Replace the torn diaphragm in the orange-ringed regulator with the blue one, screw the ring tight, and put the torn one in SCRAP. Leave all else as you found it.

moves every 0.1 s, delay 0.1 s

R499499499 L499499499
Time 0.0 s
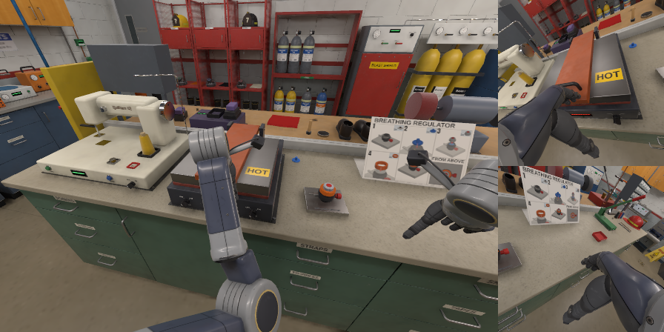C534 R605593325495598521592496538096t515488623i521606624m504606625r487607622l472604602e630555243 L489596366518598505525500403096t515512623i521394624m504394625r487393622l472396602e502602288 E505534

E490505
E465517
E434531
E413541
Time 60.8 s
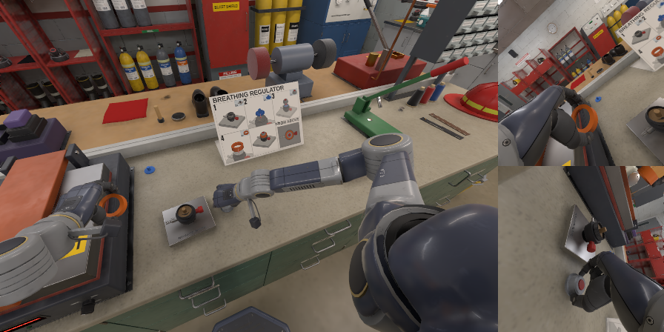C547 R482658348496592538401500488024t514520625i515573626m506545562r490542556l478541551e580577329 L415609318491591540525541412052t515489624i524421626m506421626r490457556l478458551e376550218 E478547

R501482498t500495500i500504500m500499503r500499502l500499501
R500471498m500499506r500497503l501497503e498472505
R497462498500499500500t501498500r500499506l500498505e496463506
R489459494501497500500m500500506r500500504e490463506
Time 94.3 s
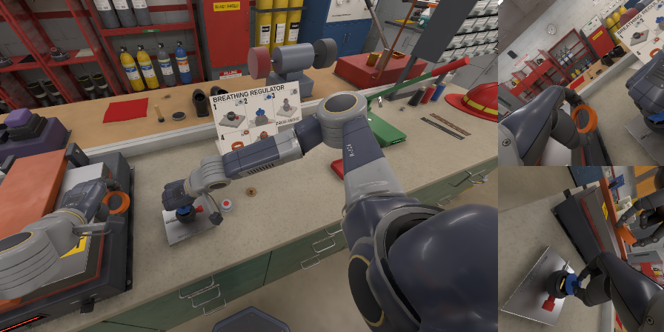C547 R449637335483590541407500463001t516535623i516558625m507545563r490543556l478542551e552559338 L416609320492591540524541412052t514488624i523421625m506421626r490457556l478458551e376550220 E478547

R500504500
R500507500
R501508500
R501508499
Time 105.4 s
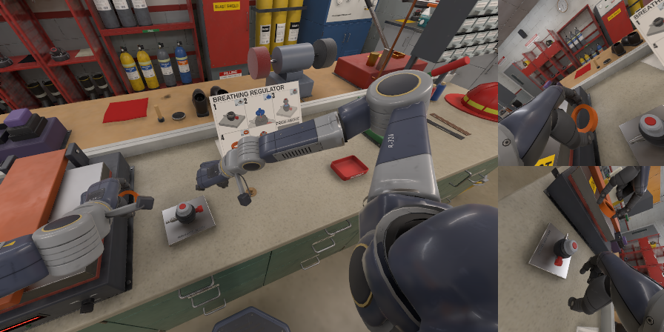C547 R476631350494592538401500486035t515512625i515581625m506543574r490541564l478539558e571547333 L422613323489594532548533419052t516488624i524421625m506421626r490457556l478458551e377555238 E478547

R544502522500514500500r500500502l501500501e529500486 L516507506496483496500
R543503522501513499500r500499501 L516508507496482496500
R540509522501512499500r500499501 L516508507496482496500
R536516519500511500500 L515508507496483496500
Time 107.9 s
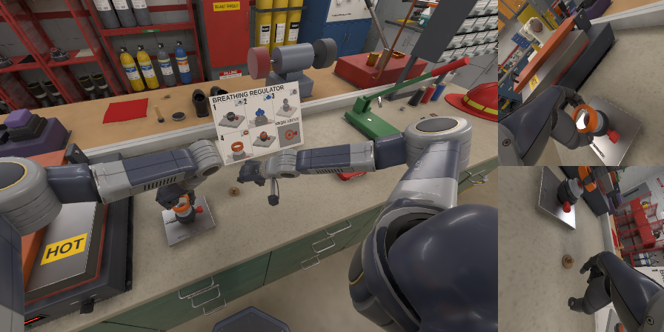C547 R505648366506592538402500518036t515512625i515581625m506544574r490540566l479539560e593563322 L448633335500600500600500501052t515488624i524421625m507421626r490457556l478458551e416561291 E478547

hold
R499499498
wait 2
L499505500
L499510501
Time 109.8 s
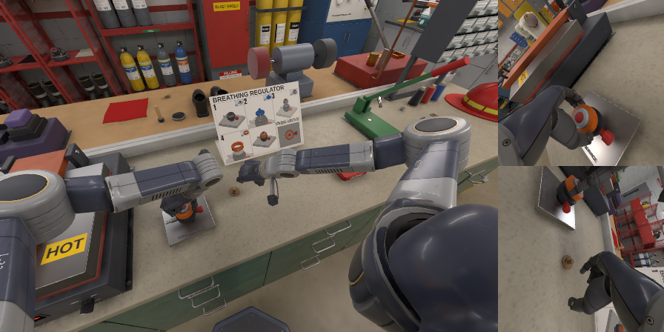C547 R505648366506592538402500518036t515512625i515581625m506544574r490540566l479539560e593563322 L448644336500600500600500501052t514488624i524421625m507421626r490457556l478458551e418568291 E478547

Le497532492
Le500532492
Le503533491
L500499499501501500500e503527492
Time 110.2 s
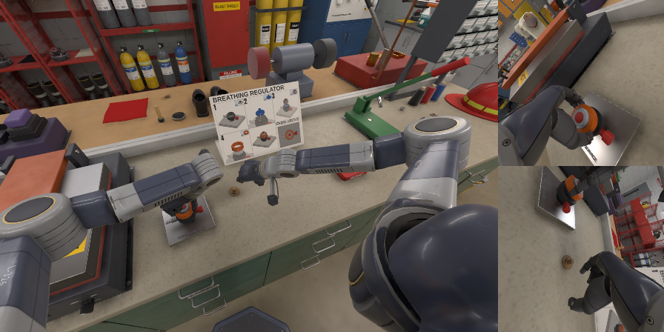C547 R505648366506592538402500518036t515512625i515581625m506544574r490540566l479539560e593563322 L448643336500600500600500500052t514488624i524421625m506420626r490457556l478458551e416581287 E478547

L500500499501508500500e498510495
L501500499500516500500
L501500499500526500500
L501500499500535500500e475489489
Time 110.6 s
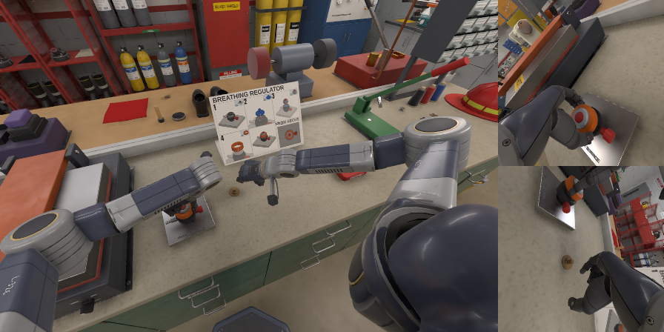C547 R505648366506592538402500518036t515512625i515581625m506544574r490540566l479539560e593563322 L448644336500600500599500488052t515488624i523421625m506420626r490457556l478458551e415588284 E478547

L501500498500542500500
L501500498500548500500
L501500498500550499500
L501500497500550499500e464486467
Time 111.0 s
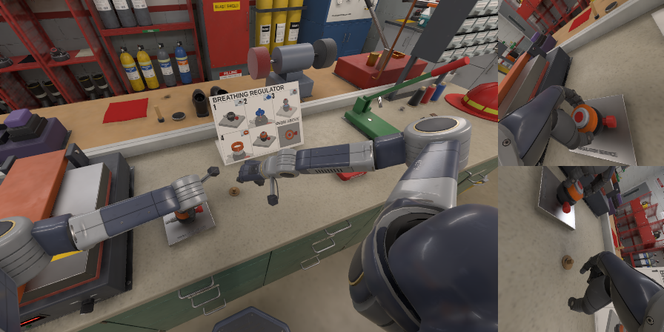C547 R505648366506592538402500518036t515512625i515581625m506544574r490540566l479539560e593563322 L448644336500600500574500432052t515488624i523421625m506420626r490457556l478458551e402583277 E478547

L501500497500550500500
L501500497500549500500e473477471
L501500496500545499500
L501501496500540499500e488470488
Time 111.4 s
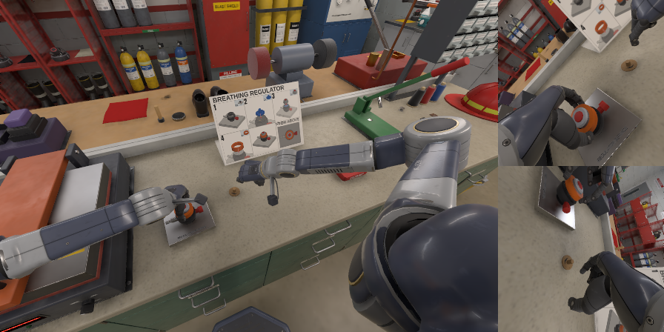C547 R505648366506592538402500518036t515512625i515581625m506544574r490540566l479539560e593563322 L449644335499600500506500400052t515488624i523421625m506420626r490457556l478458551e388575263 E478547

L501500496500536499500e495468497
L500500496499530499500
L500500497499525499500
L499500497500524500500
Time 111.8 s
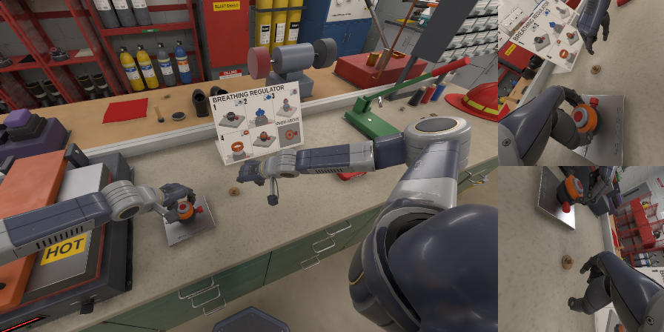C547 R505648366506592538402500518036t515512625i515581625m506544574r490540566l479539560e593563322 L449644334500600500453500412052t514487624i523420625m506419626r490457556l478458551e385562260 E478547

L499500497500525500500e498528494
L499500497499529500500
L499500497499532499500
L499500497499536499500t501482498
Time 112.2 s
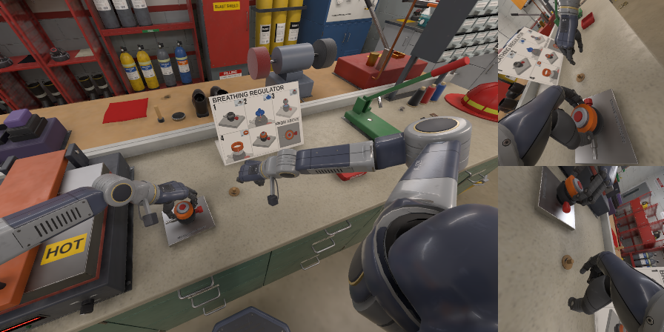C547 R505648366506592538402500518036t515512625i515581625m506544574r490540566l479539560e593563322 L448644335499600501422500437052t515487624i523420625m506419626r490457556l478458551e384570259 E478547

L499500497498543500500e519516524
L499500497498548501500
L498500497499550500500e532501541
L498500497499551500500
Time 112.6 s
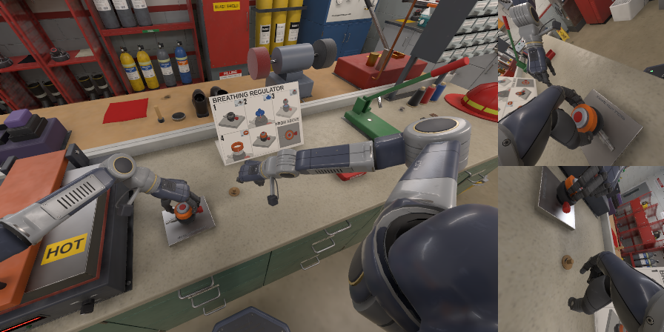C547 R505648366506592538402500518036t515512625i515581625m506544574r490540566l479539560e593563322 L448644335499600501400499495052t514487624i523420625m506419626r490457556l478458551e391579267 E478547

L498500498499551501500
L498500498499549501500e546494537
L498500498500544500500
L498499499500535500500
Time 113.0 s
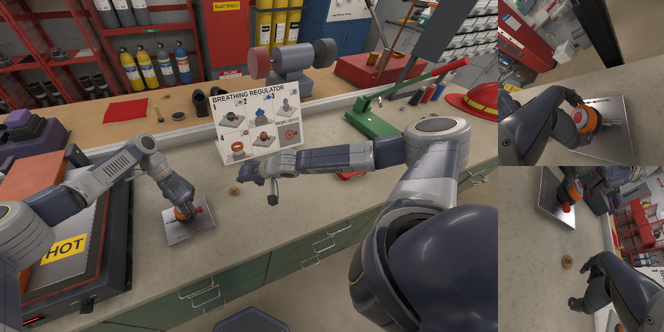C547 R505648366506592538402500518036t515512625i515581625m506544574r490540566l479539560e593563322 L447644334500600500424500565052t513488624i523421625m506420626r490457556l478458551e408576284 E478547

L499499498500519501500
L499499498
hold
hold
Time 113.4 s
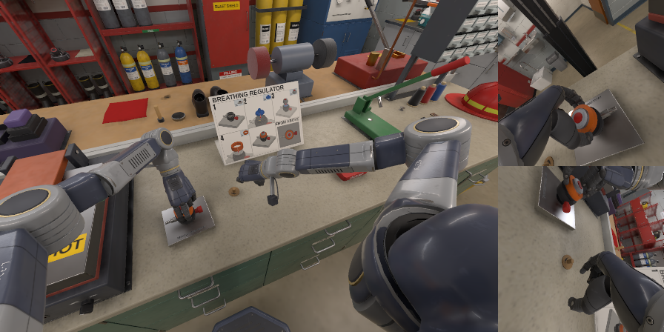C547 R505648366506592538402500518036t515512625i515581625m506544574r490540566l479539560e592563322 L447644334500600500450500586052t514488624i523421625m506420626r490457556l478458551e416575289 E478547

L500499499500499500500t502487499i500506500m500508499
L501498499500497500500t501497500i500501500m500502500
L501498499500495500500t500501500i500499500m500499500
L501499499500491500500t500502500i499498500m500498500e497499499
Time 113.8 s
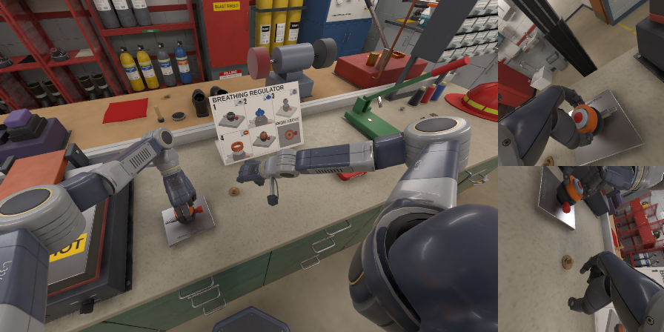C547 R505648366506592538402499518036t515512625i515581625m506544574r490540566l479539560e592563322 L447644335500600500448500586054t514489624i524420626m506419626r490457556l478458551e417575289 E478547

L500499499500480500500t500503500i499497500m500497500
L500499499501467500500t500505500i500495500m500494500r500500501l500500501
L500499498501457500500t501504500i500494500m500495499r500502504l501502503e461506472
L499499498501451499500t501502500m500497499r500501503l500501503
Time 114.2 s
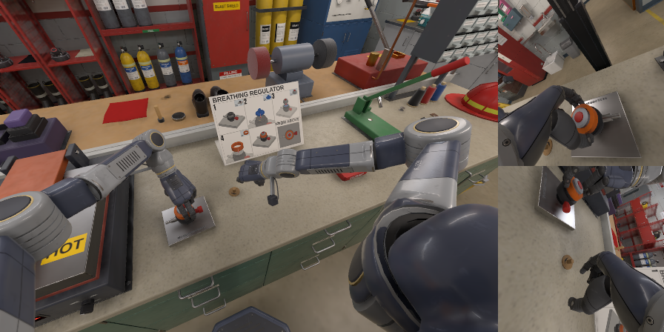C547 R505648366506592538402499518036t515512625i515581625m506544574r490540566l479539560e592563322 L448644335499600500425499566061t514492624i523416626m506415626r490457556l478458551e409577285 E478547

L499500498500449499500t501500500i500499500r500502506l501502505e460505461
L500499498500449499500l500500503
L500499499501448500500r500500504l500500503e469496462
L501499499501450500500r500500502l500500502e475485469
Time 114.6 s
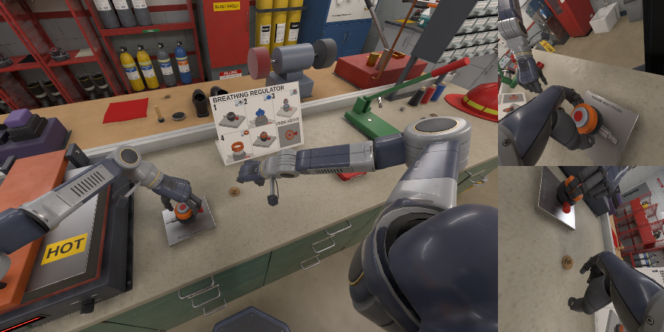C547 R505648366506592538402500518036t515512625i515581625m506544574r490540566l479539560e593563322 L448644335499600499400499497066t515494624i523413626m506412625r490460562l478460556e393578269 E478547

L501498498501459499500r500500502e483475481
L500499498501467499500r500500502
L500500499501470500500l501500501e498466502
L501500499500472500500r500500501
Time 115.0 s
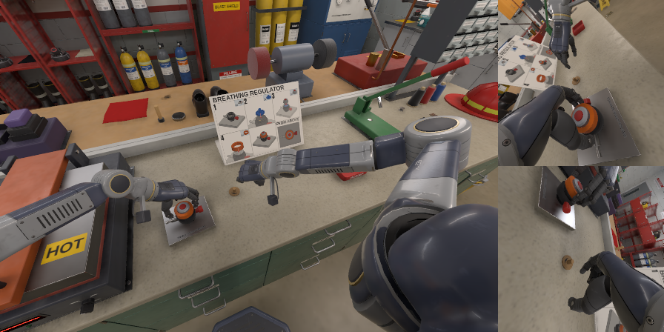C547 R505648366506592538402500518036t515512625i515581625m506544574r490540566l479539560e593563323 L448643335499600500422499437066t515494624i523413626m506412625r490460565l478460558e384568260 E478547

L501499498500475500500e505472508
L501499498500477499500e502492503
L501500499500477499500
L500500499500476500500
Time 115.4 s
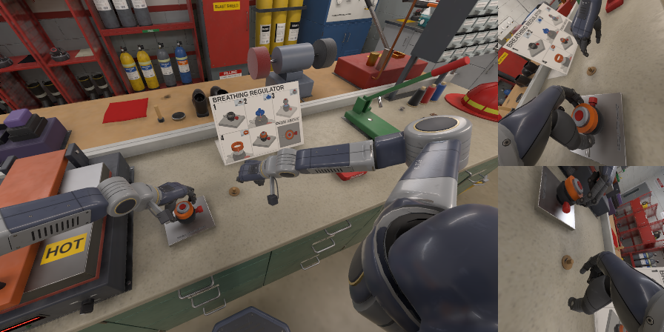C547 R505648366506592538402500518036t515512625i515581625m506544574r490540566l479539560e592563322 L448643335500600500452500412066t515494624i523413626m506412625r490460566l479460559e385557262 E478547

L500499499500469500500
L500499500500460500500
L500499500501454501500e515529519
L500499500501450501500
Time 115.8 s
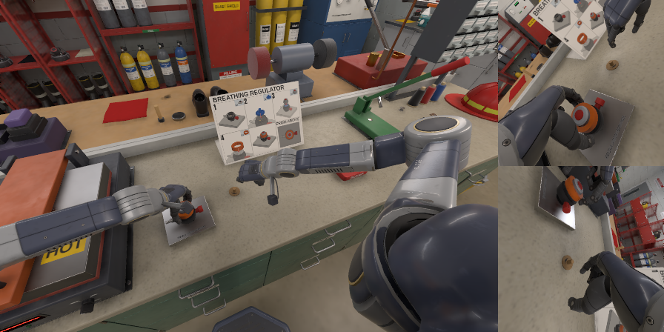C547 R505648366507592538402500518036t515512625i515581625m506544574r490540566l479539560e593563323 L448643335501600499497499400066t515494624i523413626m506412625r490460566l479460559e387568263 E478547

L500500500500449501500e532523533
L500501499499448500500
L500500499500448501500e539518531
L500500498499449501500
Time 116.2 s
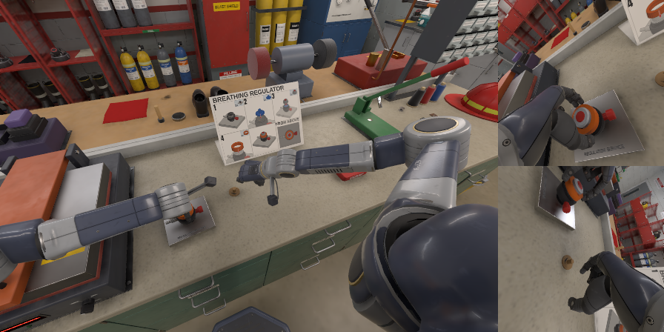C547 R505648366507592538402500518036t515512625i515581625m506544574r490540566l479539560e593563322 L448644335501600501568500426066t515494624i523413626m506412625r490460566l479460559e399579276 E478547

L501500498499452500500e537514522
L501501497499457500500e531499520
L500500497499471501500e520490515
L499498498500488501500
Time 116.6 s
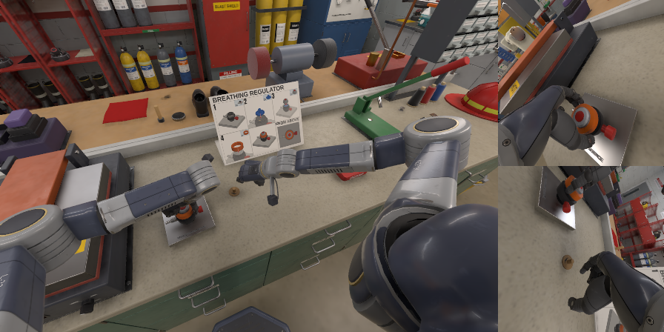C547 R505648366506592538402500518036t515512625i515581625m506544574r490540566l479539560e592563322 L448644335500600500599500490066t515494624i523413626m506412625r490460566l479460559e414583286 E478547

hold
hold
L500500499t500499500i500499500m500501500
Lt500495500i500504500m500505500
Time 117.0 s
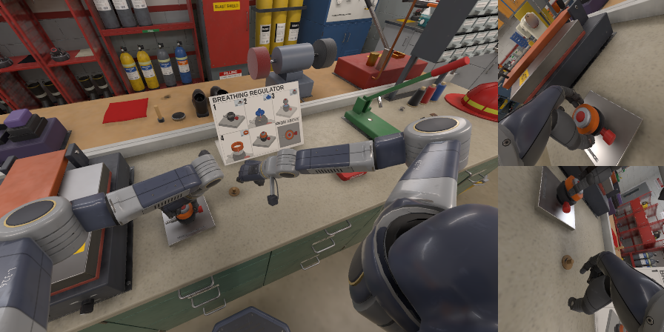C547 R505648366506592538402500518036t515512625i515581625m506544574r490540566l479539560e593563322 L448643335499600500600501501066t515494624i523413626m506412625r490460566l479460559e416581287 E478547

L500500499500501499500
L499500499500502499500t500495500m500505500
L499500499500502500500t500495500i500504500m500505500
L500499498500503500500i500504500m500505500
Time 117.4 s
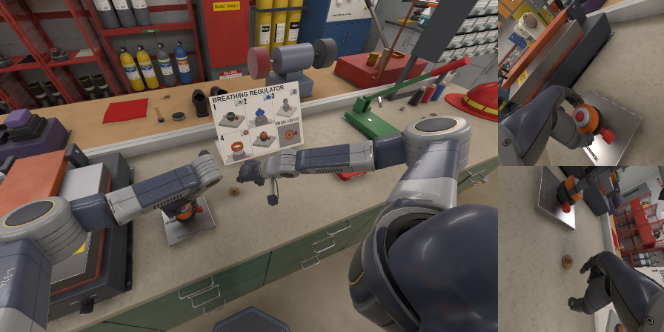C547 R505648366506592538402500518036t515512625i515581625m506544574r490540566l479539560e592563322 L448644335500600500600500499057t515490624i523416626m506417625r490460566l479460559e415581287 E478547

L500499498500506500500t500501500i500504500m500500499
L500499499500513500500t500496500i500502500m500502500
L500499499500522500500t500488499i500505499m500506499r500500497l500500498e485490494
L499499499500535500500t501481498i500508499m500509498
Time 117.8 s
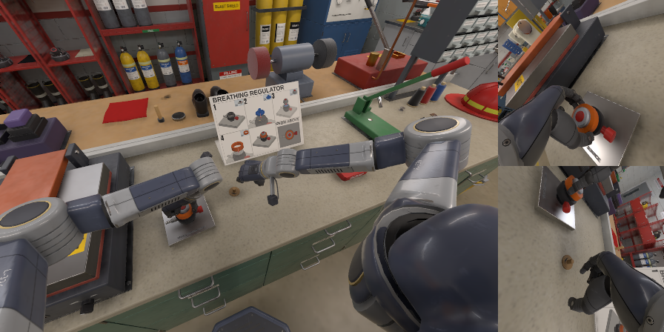C547 R505648366506592538402500518036t515512625i515581625m506544574r490540566l479539560e593563322 L448644335500600500599500488056t515489624i523418626m506419625r490460566l479460559e414581286 E478547

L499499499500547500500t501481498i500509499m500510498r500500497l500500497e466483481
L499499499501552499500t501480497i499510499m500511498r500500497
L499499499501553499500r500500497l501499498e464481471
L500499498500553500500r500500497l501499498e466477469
